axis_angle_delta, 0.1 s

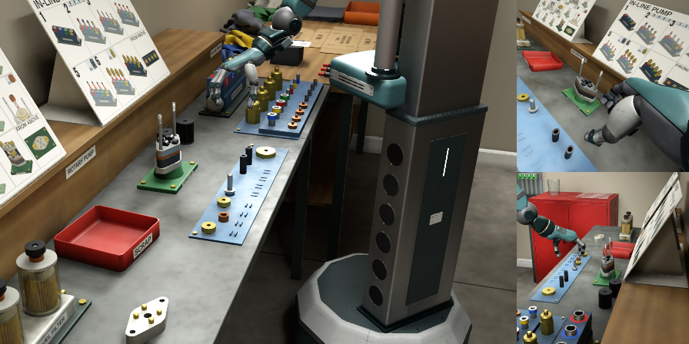R 53 539 960, -29 24 -92, 44 89 10, 62, tips 15 9 125, 21 85 125, 4 87 125. Base. Camera -1247 1280 1472, 77 -48 -42, -52 -85 3

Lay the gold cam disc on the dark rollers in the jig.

position: -0.4 -3.5 -2.6; rotation: -0.24 -0.66 0.71 9.5; gripper: 6.3; thumb: 0.0 -0.1 0.0; index: 0.0 0.1 0.0
base: 0.0 0.0 0.0
